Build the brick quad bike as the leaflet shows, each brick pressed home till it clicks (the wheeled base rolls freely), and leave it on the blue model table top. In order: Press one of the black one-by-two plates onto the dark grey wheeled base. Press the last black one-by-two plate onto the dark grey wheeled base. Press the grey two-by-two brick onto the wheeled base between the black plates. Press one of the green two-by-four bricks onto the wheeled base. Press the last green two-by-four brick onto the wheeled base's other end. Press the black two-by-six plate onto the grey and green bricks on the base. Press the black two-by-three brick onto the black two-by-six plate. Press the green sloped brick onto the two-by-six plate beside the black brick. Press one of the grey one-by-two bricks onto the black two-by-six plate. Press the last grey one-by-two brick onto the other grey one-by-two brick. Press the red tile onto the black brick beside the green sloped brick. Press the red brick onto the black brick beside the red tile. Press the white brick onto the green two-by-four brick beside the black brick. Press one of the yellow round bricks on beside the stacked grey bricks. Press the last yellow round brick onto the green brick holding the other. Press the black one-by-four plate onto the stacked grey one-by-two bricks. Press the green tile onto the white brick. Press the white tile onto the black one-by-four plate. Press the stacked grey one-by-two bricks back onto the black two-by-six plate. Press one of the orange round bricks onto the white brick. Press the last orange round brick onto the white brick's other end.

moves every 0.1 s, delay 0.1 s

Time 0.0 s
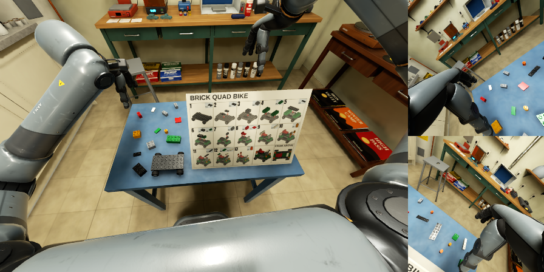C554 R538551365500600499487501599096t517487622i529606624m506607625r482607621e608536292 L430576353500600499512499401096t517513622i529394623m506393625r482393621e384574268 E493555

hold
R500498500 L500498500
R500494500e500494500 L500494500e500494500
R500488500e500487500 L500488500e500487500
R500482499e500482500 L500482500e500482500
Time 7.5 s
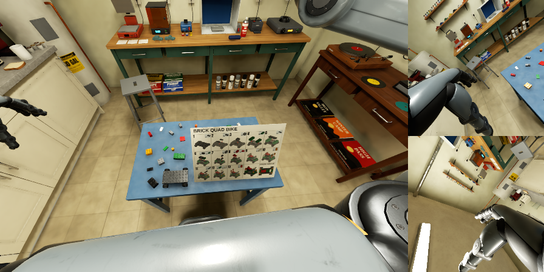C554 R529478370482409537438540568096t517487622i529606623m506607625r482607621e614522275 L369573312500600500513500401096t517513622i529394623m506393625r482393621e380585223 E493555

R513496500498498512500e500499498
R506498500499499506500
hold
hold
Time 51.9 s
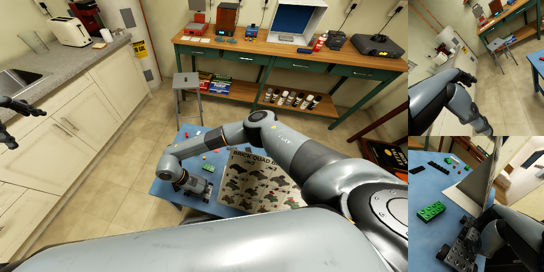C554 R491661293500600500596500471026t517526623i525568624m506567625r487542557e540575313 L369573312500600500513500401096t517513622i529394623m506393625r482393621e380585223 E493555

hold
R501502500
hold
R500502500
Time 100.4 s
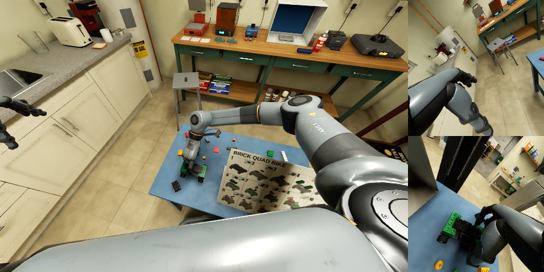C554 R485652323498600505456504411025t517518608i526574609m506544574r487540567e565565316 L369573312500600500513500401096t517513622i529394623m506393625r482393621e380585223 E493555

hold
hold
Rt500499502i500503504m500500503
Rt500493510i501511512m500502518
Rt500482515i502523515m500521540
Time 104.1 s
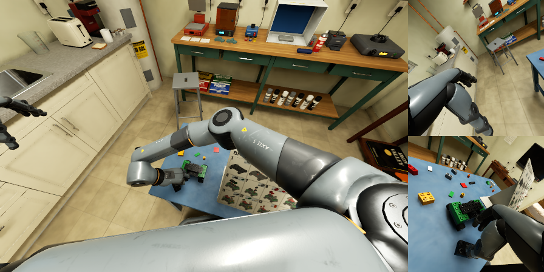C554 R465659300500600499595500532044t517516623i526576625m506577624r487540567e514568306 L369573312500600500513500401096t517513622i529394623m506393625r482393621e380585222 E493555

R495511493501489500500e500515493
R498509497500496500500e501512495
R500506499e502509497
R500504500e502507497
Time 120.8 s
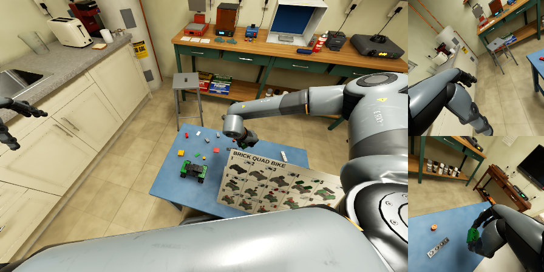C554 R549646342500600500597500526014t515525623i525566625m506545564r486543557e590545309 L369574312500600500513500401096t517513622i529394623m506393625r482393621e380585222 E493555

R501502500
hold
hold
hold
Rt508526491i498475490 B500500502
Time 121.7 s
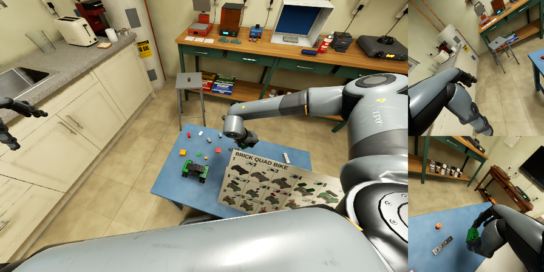C554 R549647342500600500597500525014t518525623i525566625m506545564r486543557e589546309 L369574312500600500513500401096t517513622i529394623m506393625r482393621e380585222 E493555

R498499499 B500500551
R498499500 L499500499 B500500558
B500500565
L500500499 B500500571
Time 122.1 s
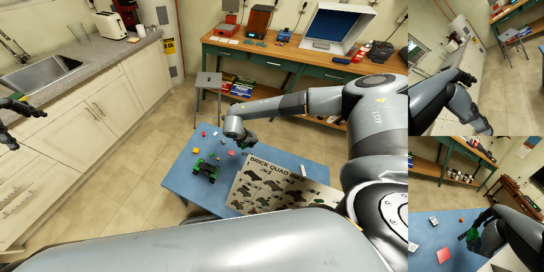C554 R549646342500600500596500526014t518525623i525566625m506545564r486543557e590546309 L369574311500600500513500401096t517513622i529394623m506393625r482393621e380585222 E493555

Rt504526492 B500500577
R499500499 L499500499 B500500580
B500500582
B500500582
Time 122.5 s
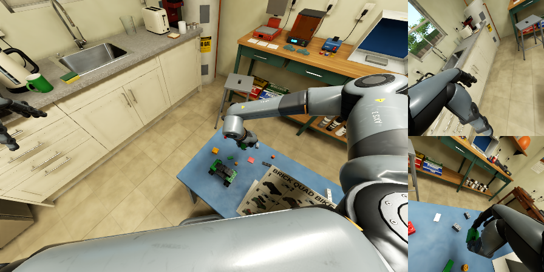C554 R549647342500600500597500526014t517525623i525566625m506545564r486543557e589546309 L368574311500600500513500401096t517513622i529394623m506393625r482393621e380585222 E493555

B500500581
B501500577
B501500573
B500500569
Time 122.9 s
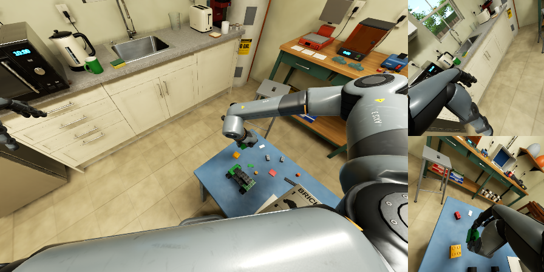C554 R549646342500600500597500526014t517525623i525566625m506545564r486543557e592546307 L368574311500600500513500401096t517513622i529394623m506393625r482393621e380585225 E493555

B500500562
B500500553
L501499500 B500500544
R502500500 B500500535
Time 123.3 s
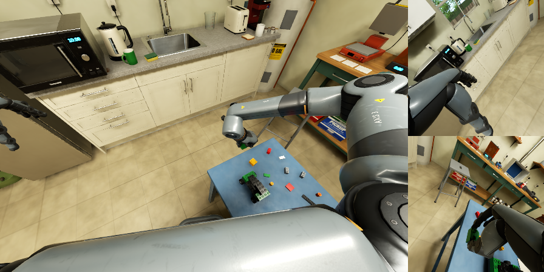C554 R549646342500600500597500526014t517525623i525566625m506545564r486543557e591546308 L368574311500600500513500401096t517513622i529394623m506393625r482393621e381585224 E493555

B500500525
L502500501 B500500514
R501500500 L502500501 B498500504
B488500494
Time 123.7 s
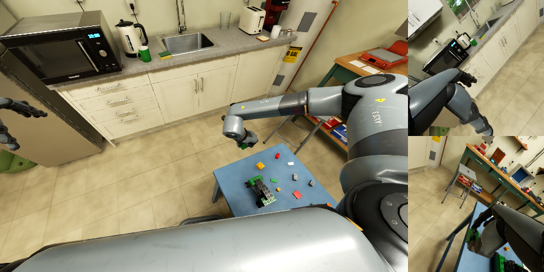C554 R549646342500600500597500526014t517525623i525566625m506545564r486543557e590546309 L369574312500600500513500401096t517513622i529394623m506393625r482393621e380585222 E493555

B472500486
B458501479
B449501475
R502497494 L502496494 B445501474
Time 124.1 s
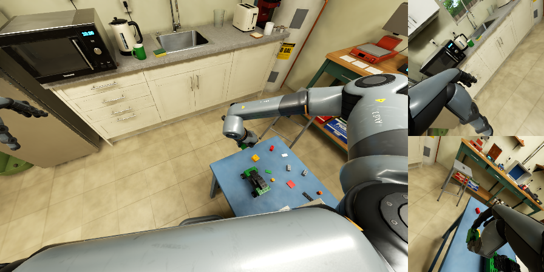C555 R549647341500600500597500526014t517525623i525566625m506545564r486543557e588546312 L369574311500600500513499401096t517513622i529394623m506393625r482393621e380585222 E493555

B448501477
B457501479
B470501486
R499501504 L498502503 B486500495
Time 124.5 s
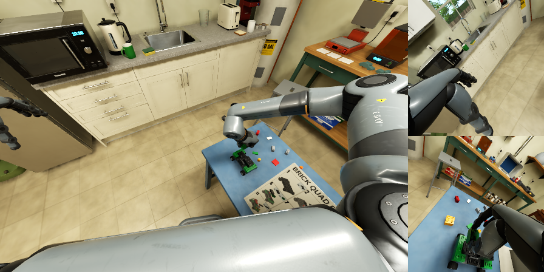C554 R549646342500600501596500526014t517525623i525566625m506545564r486543557e589546312 L369574312500600500513500401096t517513622i529394623m506393625r482393621e380585224 E493555

hold
L499502504
hold
hold
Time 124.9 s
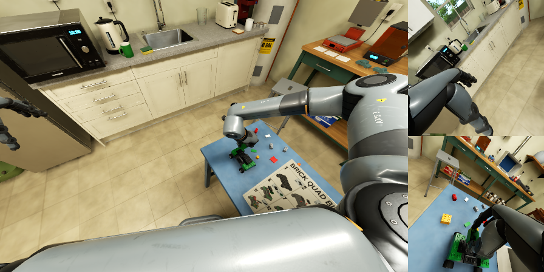C554 R549647341500600500597500526014t517525623i525566625m506545564r486543557e590545308 L369574311500600500513500401096t517513622i529394623m506393625r482393621e380585221 E493555

hold
hold
hold
hold
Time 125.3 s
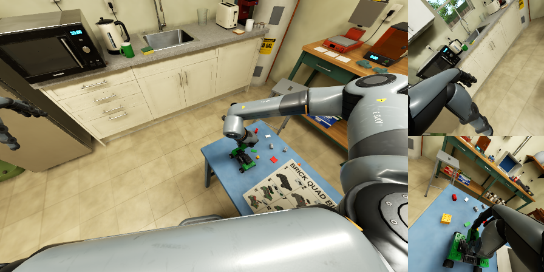C554 R549646342500600500597500526014t517525623i525566625m506545564r486543557e590546309 L369574312500600500513500401096t517513622i529394623m506393625r482393621e380585223 E493555

E493501
E471502
E439505
E407507
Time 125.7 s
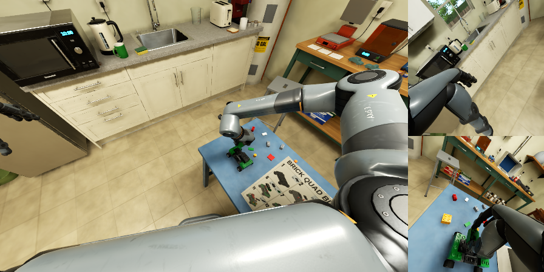C555 R545646343500600500596500529014t517525623i525566625m506545564r486543557e587546312 L366574307500600500516500401096t517513622i529394623m506393625r482393621e380585218 E491555

E388509
E386509
E403507
E436505
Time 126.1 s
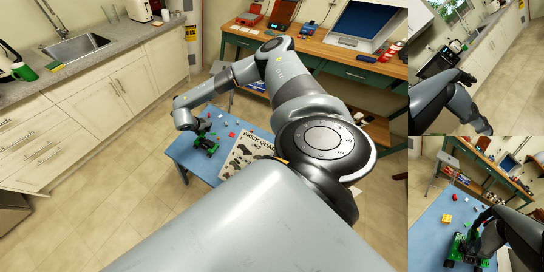C557 R488646354500600500571500570014t517525623i525566625m506545564r486543557e539545345 L346573239500600500560500420096t517513622i529394623m506393625r482393621e400584166 E463557

hold
hold
hold
hold
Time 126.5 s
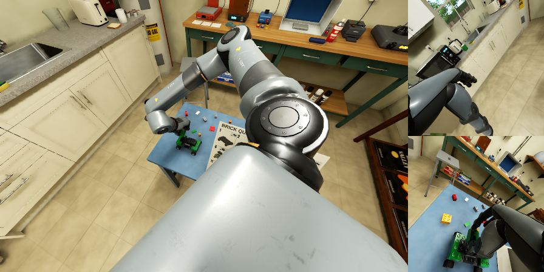C557 R468645351500600500559500581014t517525623i525566625m506545564r486543557e520545351 L347573214500600500572500431096t517513622i529394623m506393625r482393621e412584152 E454558

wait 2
R502501497
R503503494
R504512493
R503520494
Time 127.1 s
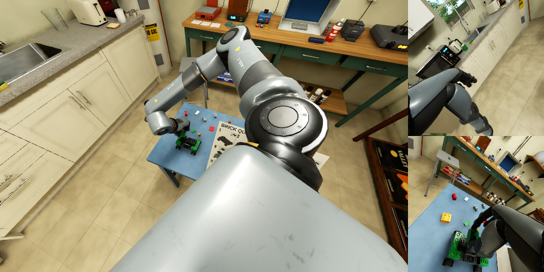C557 R469646350500600500558500581014t517525623i525566625m506545564r486543557e520545351 L347573214500600500572500431096t517513622i529394623m506393625r482393621e412584151 E454558

R502519496
R501512499
R500507500
R500504500
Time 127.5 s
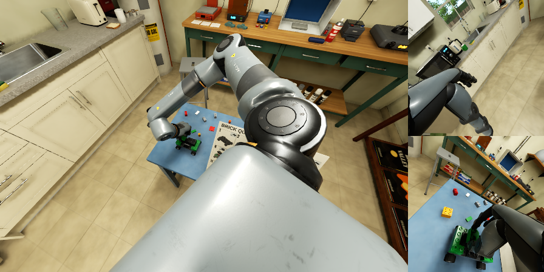C557 R469653348500600500558500581014t517525623i525566625m506545564r486543557e518549351 L347573214500600500572500431096t517513622i529394623m506393625r482393621e412584151 E454558

R500502500
hold
hold
hold
hold
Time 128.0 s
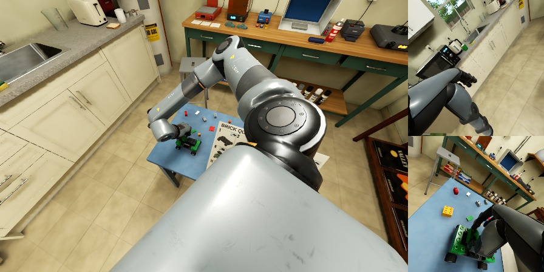C557 R469654348500600500558500581014t517525623i525566625m506545564r486543557e518550351 L347573214500600500572500431096t517513622i529394623m506393625r482393621e412584151 E454558

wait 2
R504499498499500500500
R507498497498500500500
R505500497
R502502499
hold
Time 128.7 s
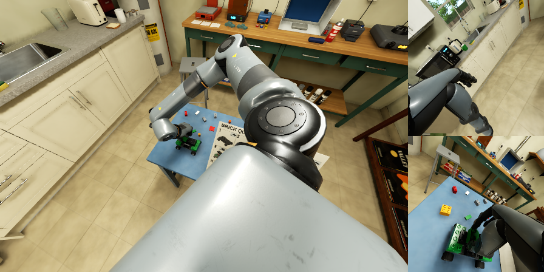C557 R471654347500600499558501581014t517525623i525566625m506545564r486543557e519549351 L347573214500600500572500431096t517513622i529394623m506393625r482393621e412584151 E454558

hold
hold
hold
hold
hold
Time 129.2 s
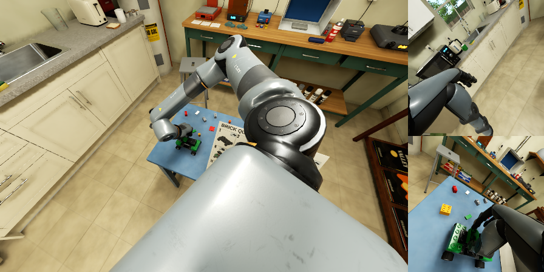C557 R471654347500600499558501581014t517525623i525566625m506545564r486543557e519550351 L347573214500600500572500431096t517513622i529394623m506393625r482393621e412584152 E454558

hold
R500501499
R501503499500501500500
R501503499
R501503500
hold
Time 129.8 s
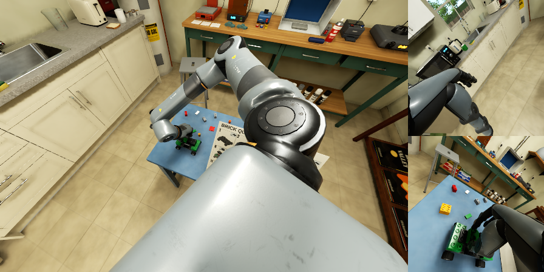C557 R471655347500600499559501581014t517525623i525566625m506545564r486543557e519550351 L347573214500600500572500431096t517513622i529394623m506393625r482393621e412584151 E454558

R500502500
R500502500
R500502500
hold
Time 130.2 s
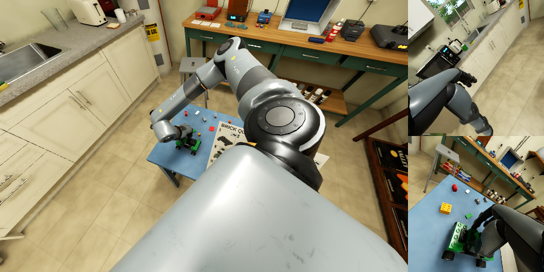C557 R471656347500600499559501581014t517525623i525566625m506545564r486543557e519551351 L347573214500600500572500431096t517513622i529394623m506393625r482393621e412584151 E454558

hold
R501504500
R501507500
R501508500
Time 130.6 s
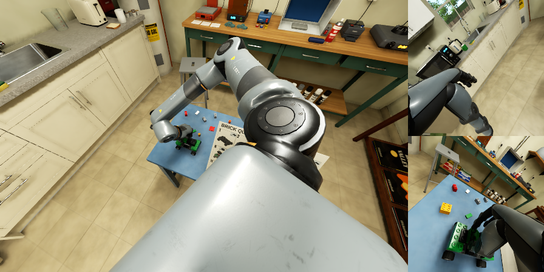C557 R471656347500600499559501581014t517525623i525566625m506545564r486543557e519551351 L347573214500600500572500431096t517513622i529394623m506393625r482393621e412584152 E454558

R500509500
hold
R501508500t503526492
hold
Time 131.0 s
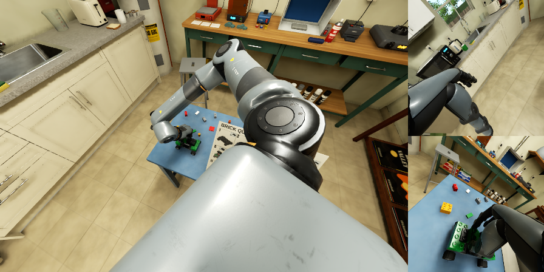C557 R471657348499600499559501581014t516525623i525566625m506545564r486543557e518552351 L347573214500600500572500431096t517513622i529394623m506393625r482393621e412584152 E454558

hold
R502503500t503523493i498477491
R502499500t501511498i499489497
R500499500t501500500i500501500
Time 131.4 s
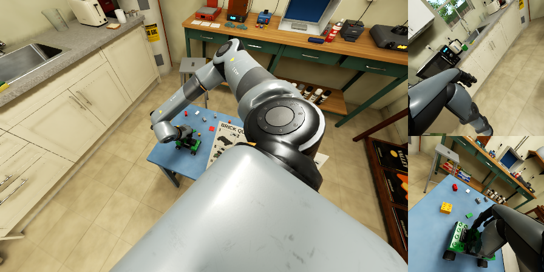C557 R471657347499600499559501581014t515525623i525566625m506545564r486543557e518552351 L347573214500600500572500431096t517513622i529394623m506393625r482393621e412584152 E454558

R500498500t500499500
R500492499t500499500i500502500
R501485501t500499500i500501500
R504479507500498500500t500497500i500503500
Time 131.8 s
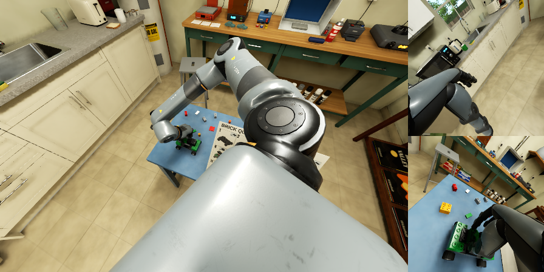C557 R472656347500600499559501581017t515523623i525568625m506545564r486543557e519551351 L347573214500600500572500431096t517513622i529394623m506393625r482393621e412584151 E454558

R509479516500495500500t501493500i501507500m500499505r500498504
R518490531500486500500t501494500m500500506r500498506
R527504544500478500500m500500506r500498507
R531511550501473500500m500500506r500500506
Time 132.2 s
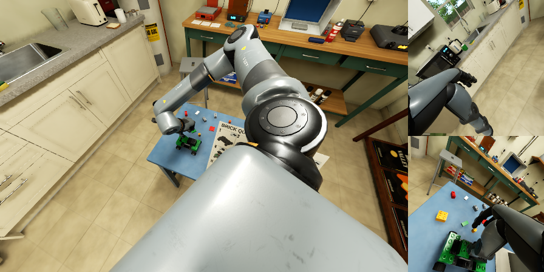C557 R476649354500600498551501586025t516518623i526574625m506544568r487541560e528543352 L347573214500600500572500431096t517513622i529394623m506393625r482393621e413584152 E454558

R532513552501472500500m500500505r500500504
R531514551501472500500
R530514550501473500500m500500502r500500501
R527514544501476500500e519496495
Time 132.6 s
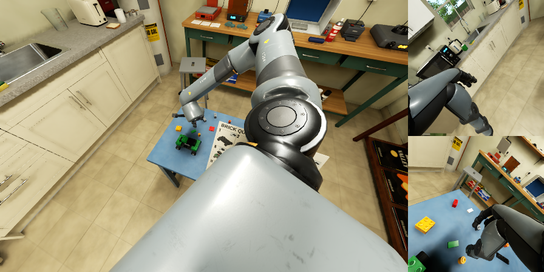C557 R488654376500600499513501599027t516517623i526575625m506544574r487540566e543538350 L347573214500600500572500431096t517513622i529394623m506393625r482393621e412584151 E454558

R523513537501480500500e510498497
R517513528500486501500e504503499
R512514520500491501500e498506501
R506512511e495507502
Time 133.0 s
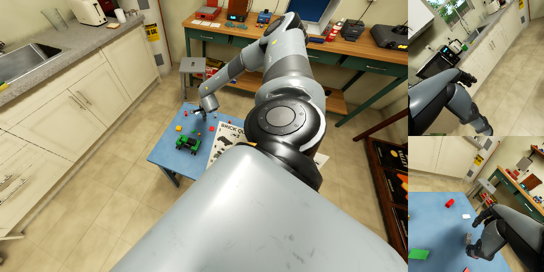C557 R498660391501600499483501598027t516516623i526575625m506544575r487541566e548538348 L347573214500600500572500431096t517513622i529394623m506393625r482393621e412584151 E454558

R503509504e497506501
R500506500
R500504500
R500502500
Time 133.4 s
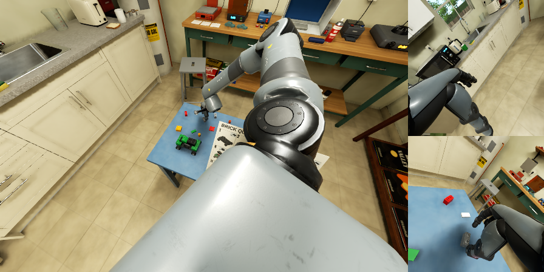C557 R500664394500600499479501598027t516516623i526575625m506544575r487541566e547541349 L347573214500600500572500431096t517513622i529394623m506393625r482393621e412584151 E454558

hold
hold
hold
hold
R500506499
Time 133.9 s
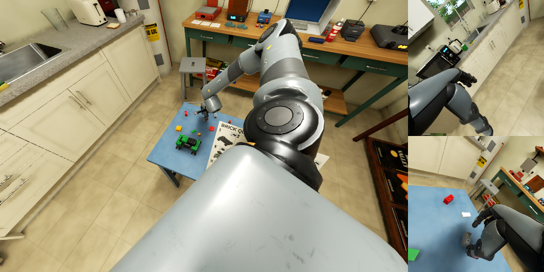C557 R500665394500600500479500598027t516516623i526575625m506544575r487541566e547541349 L347573214500600500572500431096t517513622i529394623m506393625r482393621e412584151 E454558

R500513498501499500500
R500514499
R500511500
R500507500
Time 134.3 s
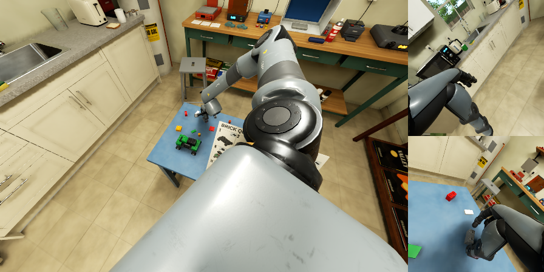C557 R500669394500600500479500598027t516516623i526575625m506544575r487541566e545544350 L347573214500600500572500431096t517513622i529394623m506393625r482393621e412584151 E454558

R500505499
hold
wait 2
Rt501505500i500496500
hold
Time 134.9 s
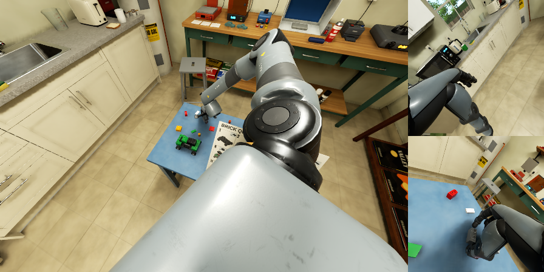C557 R500671394500600500479500598027t516517623i526575625m506544575r487541566e544546350 L347573214500600500572500431096t517513622i529394623m506393625r482393621e412584151 E454558

Ri500496500
Rt500504500i500496500
Rt500504500i500496500
Ri500496500
Rt500504500i500496500
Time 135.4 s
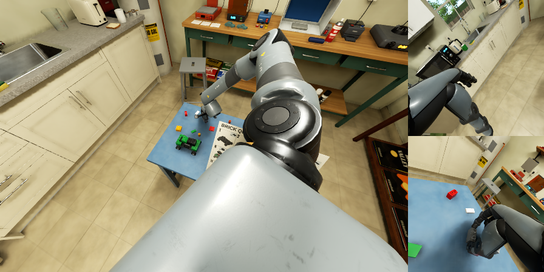C557 R500671394500600500479500598017t517523624i526569625m506544575r487541566e545546350 L347573214500600500572500431096t517513622i529394623m506393625r482393621e412584151 E454558

Ri500496499
Rt501512497i499488496m500500497r500500498
Rt502520494i498480493r500500497
R500496500t502523493i498479493m500500497
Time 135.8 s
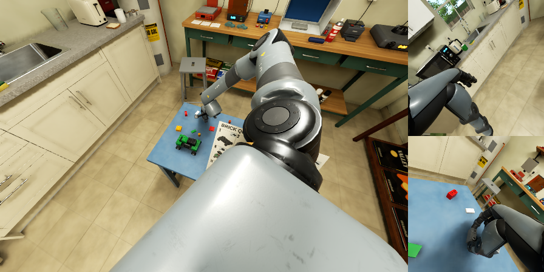C557 R500671394500600500479500598015t516524624i525567624m506544574r487541566e545546350 L347573214500600500572500431096t517513622i529394623m506393625r482393621e412584152 E454558

R500488500t503523493i498479492m500500497r500500497
R497480496500502500500i498478492m500500497r500500497
R491474488500504500500t506522494m500500497
R483472476500510500500m500500497r500500497
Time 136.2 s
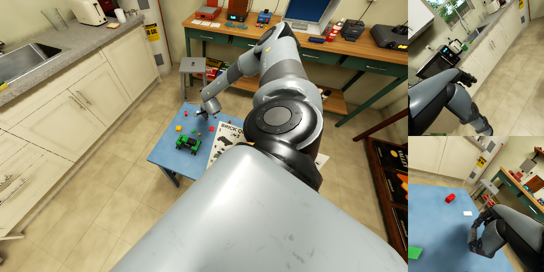C557 R499665393500600501481499598013t514526623i525566624m506544570r487541561e546543349 L347573214500600500572500431096t517513622i529394623m506393625r482393621e412584151 E454558

R473475464499519500500
R466480455499524500500m500500497r500501497e479498505
R463482451500526500500
R463483450500527500500t506522493m500500497r500501498
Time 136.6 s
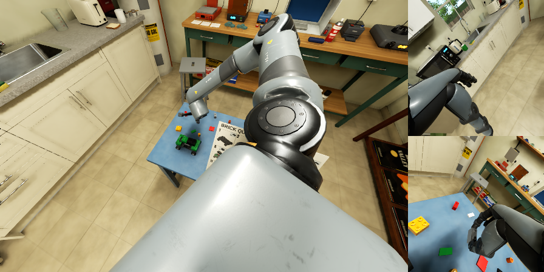C557 R487655377500600500508500600013t515526623i525566624m506544566r487541558e544539350 L347573214500600500572500431096t517513622i529394623m506393625r482393621e412584152 E454558

R464484450499527499500
R467487454499524499500
R470492459499521500500
R476500467499517500500
